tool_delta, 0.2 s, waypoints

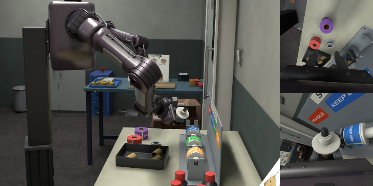R 190 468 1708, 69 43 59, 18 69 -71, 31. L 19 407 1804, 9 94 -32, 97 -1 24, 48. Base. Camera 614, 0 20 98, 100 0 0

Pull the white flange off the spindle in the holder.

R484502491503498482492 L500500500 B500500500
